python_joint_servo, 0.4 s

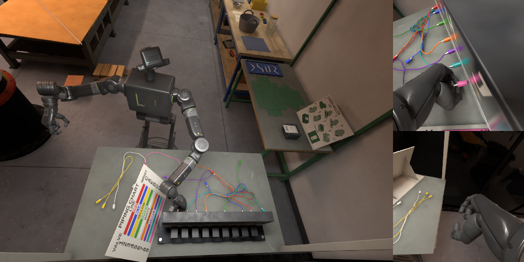R joints 23 67 21 122 82 -98 44, 371 -371 1163, 6 35 -93, 99 -17 0, 14, tips 18 26 106, 17 68 108, 6 44 74, -10 40 66, -22 40 59. L joints 72 31 -78 62 46 -88 142, 630 309 887, 38 -16 -91, 18 -95 25, 0, tips 15 -41 105, 19 -52 108, 6 -44 64, -10 -43 58, -22 -41 52. Torso joints 336. Base. Camera 846 277 2057, -58 5 -81, -12 98 15
right.servo_j([0.403, 1.170, 0.372, 2.125, 1.424, -1.716, 0.773])
right.gripper.move(0.014)
right.move_thumb(0.018, 0.026, 0.106)
right.move_index(0.017, 0.068, 0.108)
right.move_middle(0.006, 0.044, 0.074)
right.move_ring(-0.010, 0.040, 0.066)
right.move_little(-0.022, 0.040, 0.059)
left.servo_j([1.248, 0.534, -1.365, 1.078, 0.799, -1.528, 2.485])
left.gripper.move(0.000)
left.move_thumb(0.015, -0.041, 0.105)
left.move_index(0.019, -0.052, 0.108)
left.move_middle(0.006, -0.044, 0.064)
left.move_ring(-0.010, -0.043, 0.058)
left.move_little(-0.022, -0.041, 0.052)
torso.move(0.336)
base.move(0.000, 0.000, 0.000)

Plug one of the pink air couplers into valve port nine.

right.gripper.move(0.015)
right.move_thumb(0.017, 0.026, 0.107)
right.move_little(-0.021, 0.040, 0.059)
left.servo_j([1.248, 0.542, -1.362, 1.097, 0.799, -1.540, 2.489])
left.gripper.move(0.013)
left.move_thumb(0.018, -0.027, 0.107)
left.move_index(0.017, -0.067, 0.108)
left.move_middle(0.006, -0.043, 0.075)
left.move_ring(-0.010, -0.042, 0.063)
left.move_little(-0.021, -0.039, 0.059)
